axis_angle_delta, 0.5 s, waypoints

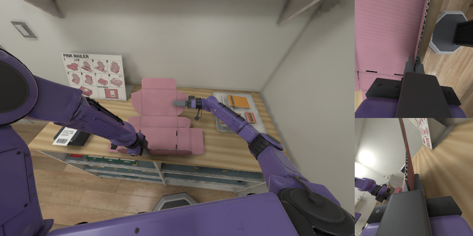R 632 -68 938, 21 98 -5, 74 -19 -64, 6. L 388 115 858, 3 -22 -97, -98 16 -7, 7. Base. Head -8 52. Camera 123 -12 1450, 61 -8 -79, -14 -99 0

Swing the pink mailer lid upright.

right position: -3.7 0.6 2.3; rotation: -0.14 -0.99 0.03 22.8; gripper: 0.0
left position: 1.0 -0.2 -0.6; rotation: -0.10 -1.00 0.02 12.8; gripper: 0.0
base: 0.0 0.0 0.0
